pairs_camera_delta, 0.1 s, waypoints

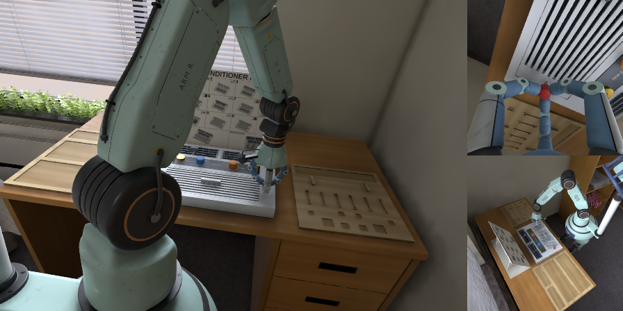R 94 90 800, -7 84 54, 12 -53 84, 15, tips 0 -17 132, 13 7 132, -14 7 132. Base. Camera 562, 7 -84 -54

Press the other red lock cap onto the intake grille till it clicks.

position x=+0 y=+1 z=+0 rotation rx=+0.1 ry=-0.1 rz=+0.2 grip=-15 thumb thumb_x=+0 thumb_y=+3 thumb_z=-2 index index_x=-3 index_y=-1 index_z=-1 middle middle_x=+3 middle_y=-3 middle_z=-2 | base forward=+0 left=+0 turn_left=+0.0
